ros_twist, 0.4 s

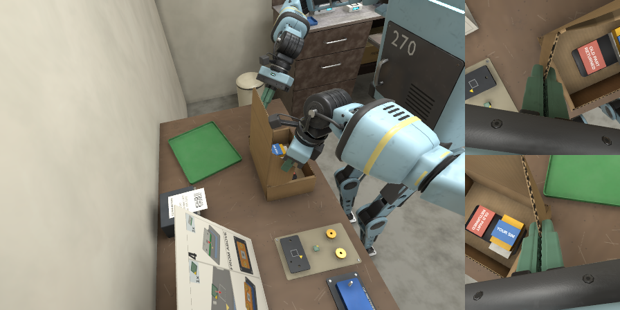R 464 -146 979, 55 36 -75, 61 -79 6, 2. L 479 137 989, 30 -16 -94, -61 -79 -6, 2. Base. Camera 643 529 1505, -5 -67 -74, -97 19 -11

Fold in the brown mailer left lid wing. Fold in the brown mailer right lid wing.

right_twist: {linear: {x: -0.029, y: 0.038, z: -0.007}, angular: {x: 0.08, y: -0.06, z: -0.69}}
right_gripper: {position: 0.000}
left_twist: {linear: {x: -0.025, y: -0.030, z: -0.007}, angular: {x: -0.08, y: -0.09, z: 0.68}}
left_gripper: {position: 0.000}
cmd_vel: {linear: {x: 0.000, y: 0.000}, angular: {z: 0.000}}
